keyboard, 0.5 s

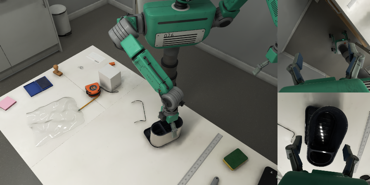R 152 930 610, 0 100 0, 47 0 -88, 108. L 627 733 790, 0 100 0, -98 0 -19, 116. Base. Camera 1039, 1 75 67, 100 -1 0

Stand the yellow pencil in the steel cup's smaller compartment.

R> a55 r42 w21 k1 e18 j6 x40
